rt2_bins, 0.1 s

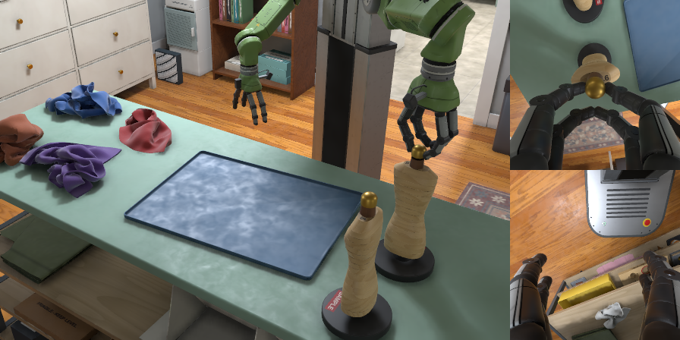R 179 -182 724, 0 0 -100, 0 100 0, 126, tips 18 -74 147, 18 74 147, -18 74 147, -18 -74 147. L 305 742 1065, 0 -1 -100, 19 -98 1, 20, tips 19 18 146, 18 -18 146, -18 -6 142, -18 5 142. Base. Camera 1092 1442 1627, -42 -74 -52, -86 50 -1

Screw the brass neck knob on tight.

0 128 128 128 128 128 128 0 128 128 128 128 128 128 128 128 128 128 128 128 129 131 128 129 128 84 246 128 128 128 128 126 129 128 127 129 128 129 129 128 128 128
